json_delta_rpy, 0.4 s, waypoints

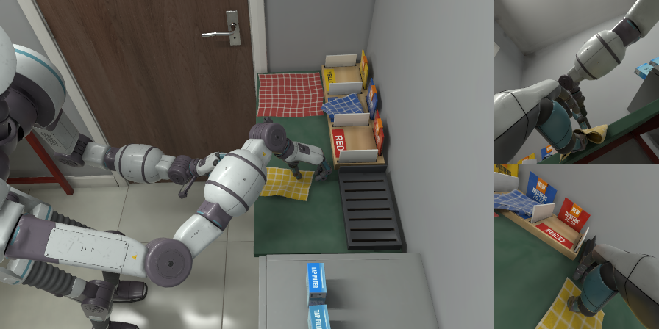R 867 182 23, 5 0 -100, 100 3 5, 40, tips 21 28 153, 30 88 155, 6 88 154. L 654 183 30, 95 -21 -22, -21 5 -98, 50, tips 21 -23 153, 30 -93 154, 6 -93 154. Base. Camera 781 -649 1125, -8 62 -78, 100 3 -8

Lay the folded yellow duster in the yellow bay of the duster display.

{"right": {"position": {"x": -0.1, "y": -1.5, "z": -2.0}, "rotation": {"roll": -0.1, "pitch": -0.2, "yaw": 0.0}, "grip": 0.35, "thumb": {"thumb_x": -0.7, "thumb_y": -1.4, "thumb_z": 0.3}, "index": {"index_x": 0.1, "index_y": 0.1, "index_z": 0.0}, "middle": {"middle_x": 0.0, "middle_y": 0.1, "middle_z": 0.0}}, "left": {"position": {"x": 0.6, "y": 0.7, "z": -4.4}, "rotation": {"roll": -0.3, "pitch": 0.4, "yaw": 0.0}, "grip": 0.32, "thumb": {"thumb_x": 0.1, "thumb_y": -6.7, "thumb_z": 0.0}, "index": {"index_x": 0.0, "index_y": 6.9, "index_z": 0.0}, "middle": {"middle_x": 0.0, "middle_y": 6.9, "middle_z": 0.0}}}
